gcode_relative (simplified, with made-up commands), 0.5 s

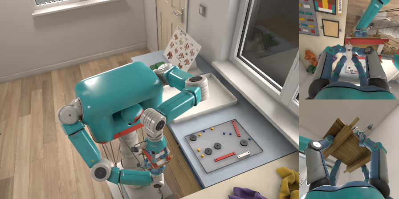R 384 -1 303, -1 0 100, 100 0 1, 93, tips 0 -53 123, 39 0 123, 0 53 123, -41 0 124. L 437 -18 389, 2 1 -100, -70 -71 -2, 21, tips 0 17 122, 18 0 122, 0 -17 122, -18 0 122. Base. Camera 919 -254 1203, -66 31 -68, 48 88 -6

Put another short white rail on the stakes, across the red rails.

T1 G91 G1 X0.0 Y0.0 Z0.0 A0.0 B0.0 C0.0 S78.4
T2 G91 G1 X0.1 Y-0.8 Z-2.0 A0.3 B0.1 C-0.2 S6.3
T2 M100 (index) 1.2 -1.0 0.7
T2 M100 (middle) -1.0 -0.8 1.1
T2 M100 (ring) 0.1 -1.0 0.2
